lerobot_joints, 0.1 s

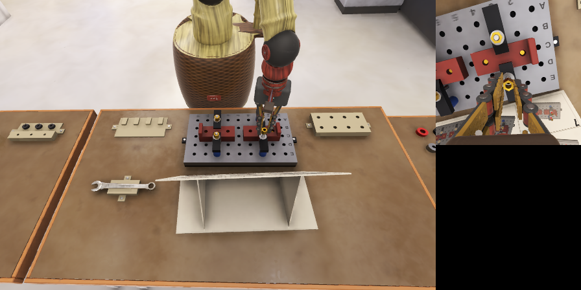R joints -23 8 38 104 0 31 -145, 465 183 128, 0 0 -100, 20 98 0, 16. Torso joints 320. Base. Camera 958 61 709, -59 -4 -81, -2 100 -4
{"j1.pos": -22.8, "j2.pos": 7.6, "j3.pos": 37.7, "j4.pos": 103.7, "j5.pos": -0.3, "j6.pos": 30.8, "j7.pos": -145.2, "grip.pos": 12, "t1.pos": 319.9, "forward.pos": 0.0, "left.pos": 0.0, "turn_left.pos": 0.0}

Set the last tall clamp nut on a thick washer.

{"j1.pos": -22.9, "j2.pos": 8.0, "j3.pos": 38.0, "j4.pos": 103.6, "j5.pos": -0.3, "j6.pos": 30.1, "j7.pos": -145.1, "grip.pos": 8, "t1.pos": 319.9, "forward.pos": 0.0, "left.pos": 0.0, "turn_left.pos": 0.0}
